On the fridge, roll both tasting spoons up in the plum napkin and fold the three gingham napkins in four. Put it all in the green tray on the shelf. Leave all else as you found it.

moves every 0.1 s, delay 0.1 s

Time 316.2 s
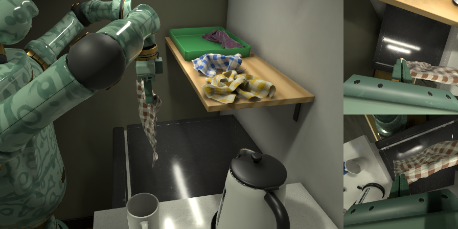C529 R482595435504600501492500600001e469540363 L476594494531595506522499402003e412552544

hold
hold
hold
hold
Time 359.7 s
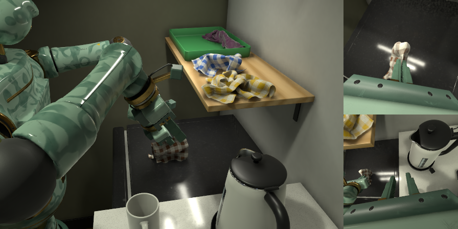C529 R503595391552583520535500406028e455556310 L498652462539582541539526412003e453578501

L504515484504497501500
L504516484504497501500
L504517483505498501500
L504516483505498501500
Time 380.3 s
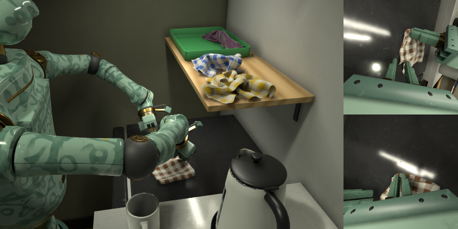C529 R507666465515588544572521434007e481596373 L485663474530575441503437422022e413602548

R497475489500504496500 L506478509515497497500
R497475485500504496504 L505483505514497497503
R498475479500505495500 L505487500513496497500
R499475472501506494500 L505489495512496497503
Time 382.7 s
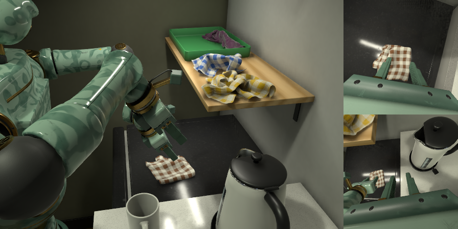C529 R503597392553582520535500406028e456556311 L499650446546586523531508405049e454582500

R499492495
L500500499
R500499500
hold
hold
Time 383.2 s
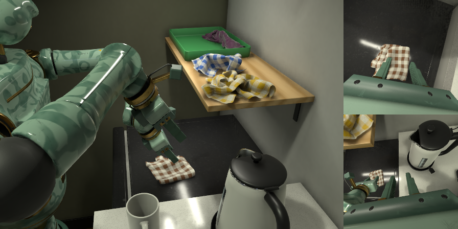C529 R503595391553583519535499406028e455556310 L499651445546586523531509405049e455582498

hold
L502505499499499500500
L504511498498498500497
L505518496498498500500
L506523496498498499500
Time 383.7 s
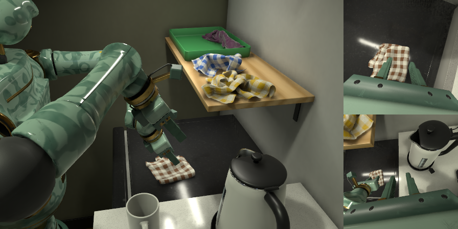C529 R503595391553583519535499406028e455555310 L500655444545586523533507406046e455585497

L506525496498498499500
L505525497498498499497
L503523497498499499500
L502520498498499499500
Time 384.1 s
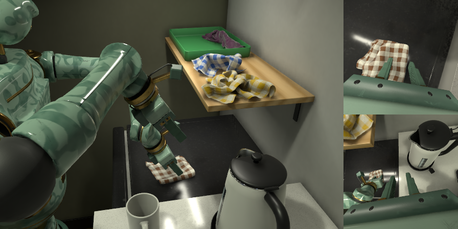C529 R503595391553583519535499406028e455555310 L503665442545586522536505407043e455593494

L501515499
L500510500
L500505499
hold
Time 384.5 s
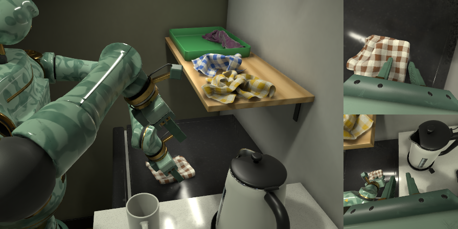C529 R503595391553583519535499406028e455555310 L503670442546586521537503407043e454597493

hold
hold
L499501501
L499503501500500500491
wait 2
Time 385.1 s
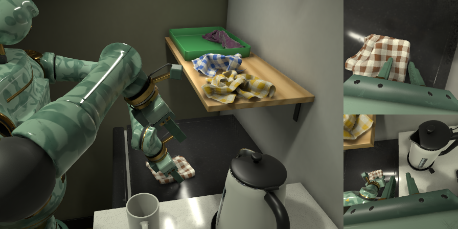C529 R503595391553583519535499406028e455555310 L503671442546586521537503407034e454597493

hold
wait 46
L500501500499500500490
hold
L499501501500500500500
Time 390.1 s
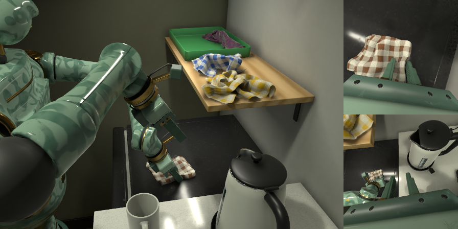C529 R503595391553583519535499406028e455555310 L503671442546586521537503407024e454597493

hold
hold
L500501500500500500492
L500501501
L500501501500500500492
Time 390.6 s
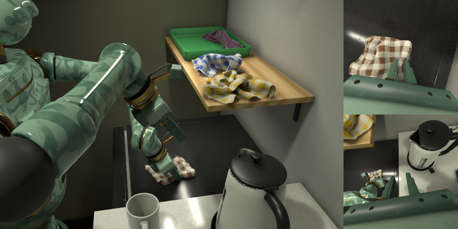C529 R503595391553583519535499406028e455555310 L503671442546586521537503407017e454597493

hold
L499501501500500500495
L499501502500500500495
hold
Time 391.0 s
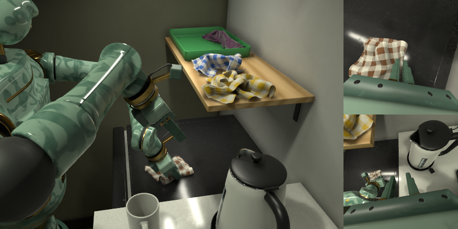C529 R503595391553583519535499406028e455555310 L503671442546586521537503407008e454597494

hold
hold
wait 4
L499493501
L499484502
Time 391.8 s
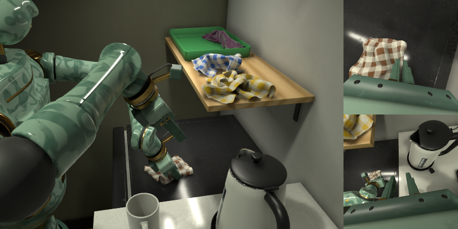C529 R503595391553583519535499406028e455556310 L503670443546586521537503407008e454596494

L498474505
L496468508499501500500e500475513
L494466513498502500500
L493468517498503500500
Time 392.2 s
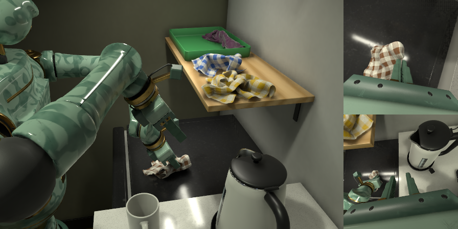C529 R503595391553583519535500406028e455556310 L501658446547586519535502406003e454587500

L492469520499504499500
L492470521499504499500
L492471522
L492472523500502499500
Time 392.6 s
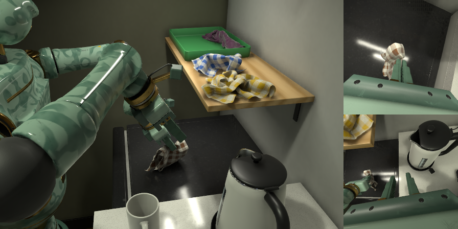C529 R503595391553583519535500406028e455556310 L498645455549586515530499405003e450579512

L492473523501502498500
L491473525501503498500
L491474525501503499500
L491475526501502499500
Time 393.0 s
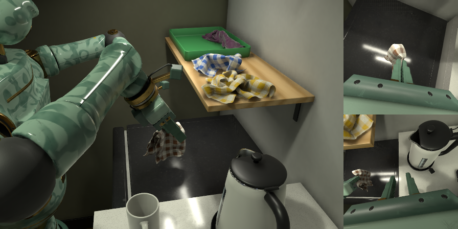C529 R503595391553583519535500406028e455556310 L495634465552585514526499404003e443573523

L490476526501502498500
L490477527501502497500
L491479525501502498500
L492483522501502498500
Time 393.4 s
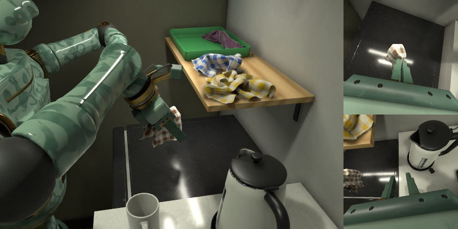C529 R503595391553583519535500406028e455556310 L491625476555583513523499403003e433569534

L494487517
L496491512501501499500
L498495506
hold
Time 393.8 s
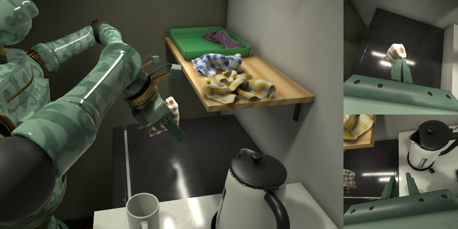C529 R503595391553583519535499406028e455556310 L490621481556582512522500402003e428568539

hold
hold
hold
hold
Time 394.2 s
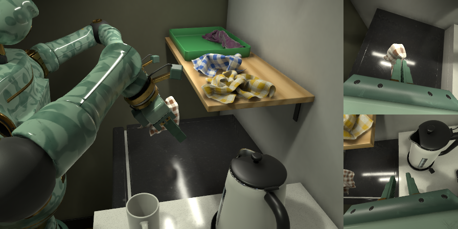C529 R503595391553583519535499406028e455556310 L490621481556582513522500402003e428568539

hold
hold
hold
hold
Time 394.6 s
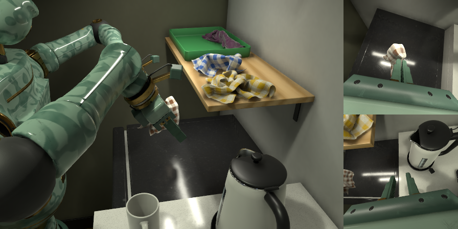C529 R503595391553583519535499406028e455556310 L490621481556582513522500402003e428568539

hold
hold
hold
hold
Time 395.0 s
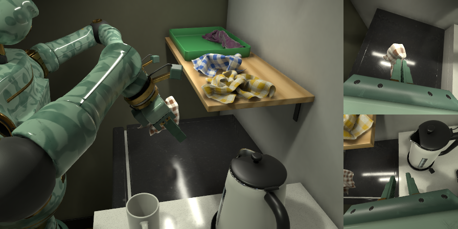C529 R503595391553583519535499406028e455556310 L490621481556582513522500402003e428568539

hold
hold
hold
hold
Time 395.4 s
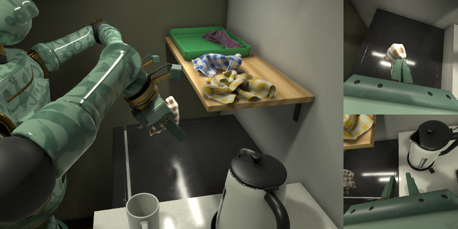C529 R503595391553583519535499406028e455556310 L490621481556582513522500402003e428568539

hold
hold
hold
R499497500 L499497500
R499490500e502501499 L499490500e498495500
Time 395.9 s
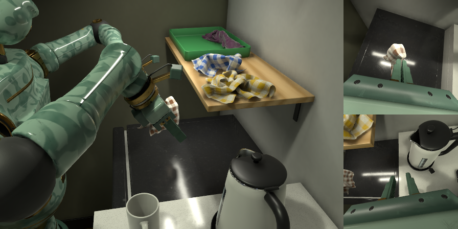C529 R503595391553583519535499406028e455555310 L490621481556582513522500402003e428568539

R498481499e504501500 L499481500500500499500e496490500
R498478499e504498500 L499477500e496486499
R499481499e502493500 L498480500e496486498
R500480500e501489501 L499480500e496484498
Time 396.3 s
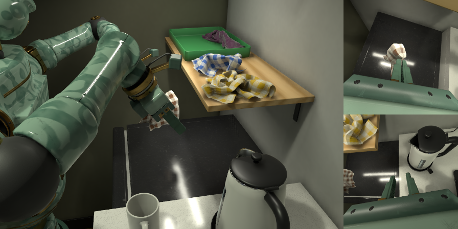C529 R502587390553583519535500406028e456554310 L489613481557581513522500402003e426563538

R500481500e501489501 L500481500e497484498
R499481500e501489501 L499481499e497484498
R500479500e501488502 L500479500e497483498
R500481500e501489502 L500481500e497486498
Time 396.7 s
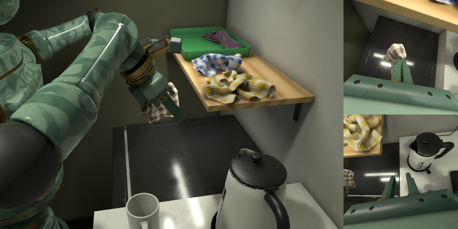C529 R503579391553583519535500406028e457549311 L489605481557581513522500402003e425555538

R501486500e501492501 L500485500e497488498
Re502498501 Le499493499
hold
L500501500500500501500
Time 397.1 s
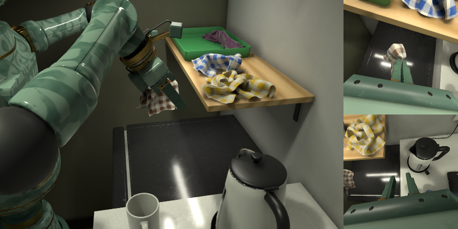C529 R503574391553583519535500406028e457548311 L489600481557581513522500402003e425552537

hold
hold
hold
hold
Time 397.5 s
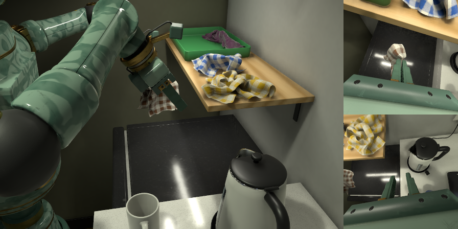C529 R503574391553583519535500406028e457548311 L490600481556582513522500402003e425552537

hold
hold
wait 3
R500498500 L499490504500500499500
R500496501 L498479508500500498500
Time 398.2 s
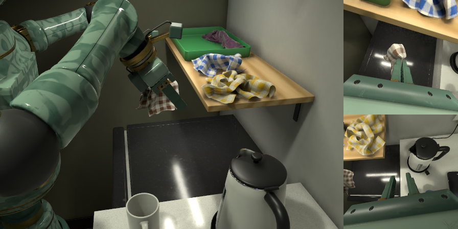C529 R503574391553583519535500406028e457548311 L490599482557581513522500402003e424552538

R500494502501501499500 L497467512500501497500
R500493503 L496459514501501496500
R500493505501500499500 L496455516501500496500
R501493506501500498500 L496456517501500496500
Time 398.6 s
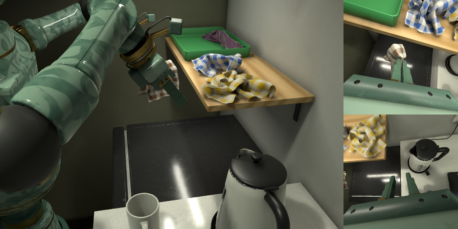C529 R503572392554582520534500406028e458547313 L489584487561578513521500402003e418546541

R502492507 L498455517501500496500
R502491508 L499455517501500496500
R502491510500500498500 L500453517501500496500
R503492513501500498500 L502452517501500496500
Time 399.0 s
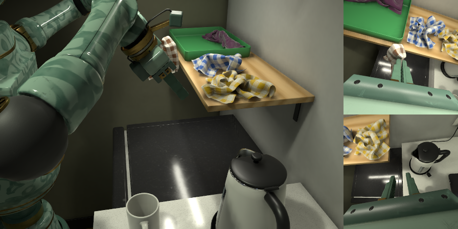C529 R504569395556580520534500406028e460545316 L488565494565575513521499402003e411540544

R504492515501500498500 L505454518501500496500
R504492517 L507457520501500496500
R504492519501500499500 L508465523501499497500
R505492522501500498500 L510471526501499498500
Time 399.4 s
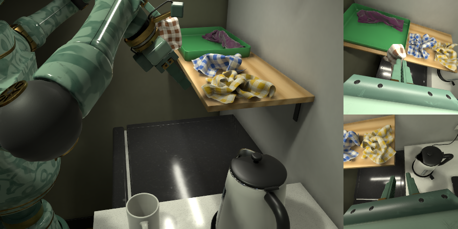C529 R506565402557579521534500406028e463542322 L491547503569571514521499402003e409536544

R507492525 L514476531502499498500
R509492528500500498500 L519479536
R510493531 L523483541502498499500
R509494533501500498500 L524486543502497499500
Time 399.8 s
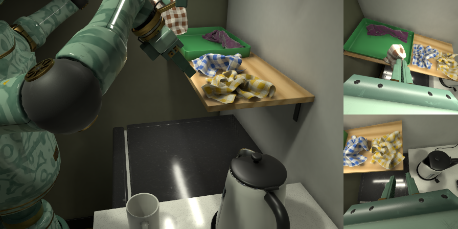C529 R510563414559578521534500406028e467539332 L499539517569570517522501403003e410536543

R509495533 L523491543503497500500
R508497531501499498500 L521496541
R507498530501499498500 L520499543502499500500
R507498529501500498500 L520501545503499500500e508502496
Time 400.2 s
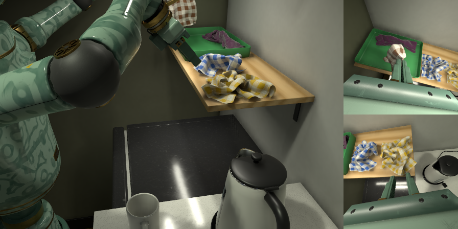C529 R514561427561576522535500406028e471538345 L509536535568570520525504403003e414538541

R507498529501500498500 L520503544503498500500
R507499530 L518504544503498501500
R507500531 L516505543503498502500
R507499533501500499500 L514506542503498502500
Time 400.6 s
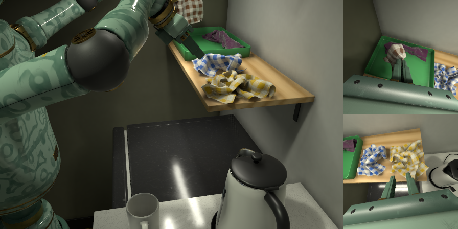C529 R517561440562575523534500406028e472537357 L516538554566571524527508404003e419537537

R508500536 L509510539504497502500
R509501538500500499500 L505513536506496503500
R509502538 L503516532506494504500
R509502535 L502518526506494505500
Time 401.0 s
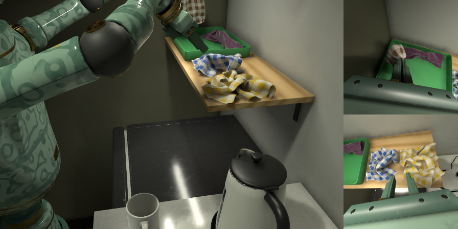C529 R521562456562575523534500406028e472537374 L519544569561573532531515406003e425537532

R507503527 L500515518505495504500
R505502519 L499510512504496503500
R502500509 L499505505
hold
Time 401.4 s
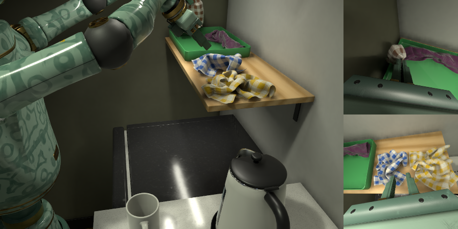C529 R524563464563575523534500406028e470538383 L520549575556573539535522409003e428538530

hold
hold
L499499500
hold
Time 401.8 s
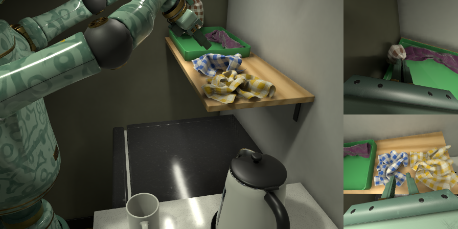C529 R524563464563574523534500406028e470538383 L520549575556573539535522409003e428538530

R499499500
hold
hold
L499499500
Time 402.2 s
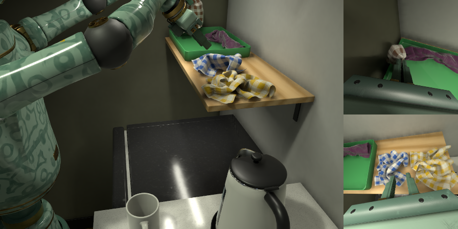C529 R524562464563574523534500406028e470538383 L520549575556573539535522409003e428538530

hold
hold
hold
hold
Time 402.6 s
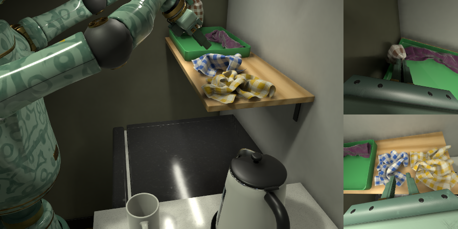C529 R524562464563574523534500406028e470538383 L519549575556573539535522409003e428538530

hold
hold
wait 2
L501505498501499501500
L502511496502498502500
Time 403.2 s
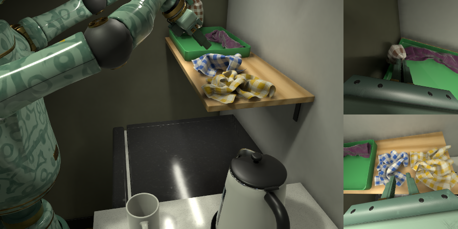C529 R524562464563574523534500406028e470538383 L520550575555573540536523409003e428539530

L503516494502498503500
L504519492502498503500
L504521490503497503500
L504520489503497503500
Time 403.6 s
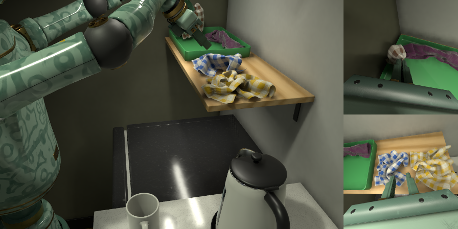C529 R524562464563574523534500406028e470538383 L521557572551574544538527411003e428543531

L504519488503497503500e500506500
L504519487503498503500
L504519486503498503500
L504519486502498502500
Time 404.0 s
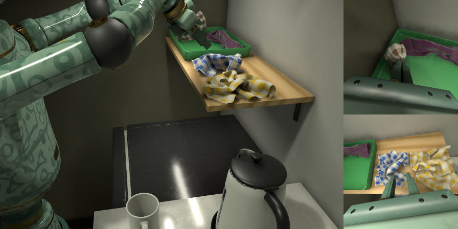C529 R524562464563574523534500406028e470538383 L523566567546574549539533414003e429546531

L505518485501498502500
L505518485501499502500
L504518484501499502500
L503517484500499502500
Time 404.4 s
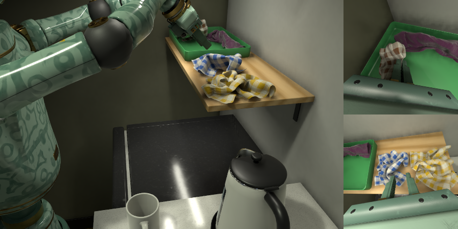C529 R524562464563574523534500406028e470538383 L525574561543574552540536416003e431549530

L504516482500500502500
L504516482
L504515483500500501500
L502513486
